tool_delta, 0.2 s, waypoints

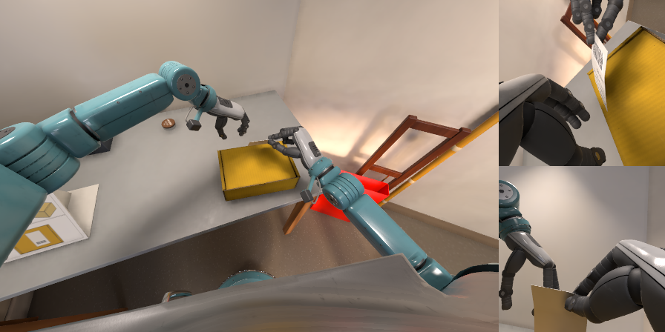R 66 369 350, -75 41 53, 1 -79 62, 0, tips 18 41 124, 17 50 125, 6 45 63. L -53 400 404, -4 100 8, -93 0 -37, 39, tips 15 -20 124, 21 -73 125, 4 -74 125. Base. Head -10 55. Camera 552, 0 82 57, 100 0 0

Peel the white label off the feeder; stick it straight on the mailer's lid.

R499496501t501514495i502485494m500500501 L500500500500500500501t500500500i500500500m500500500 B500500500 E500500
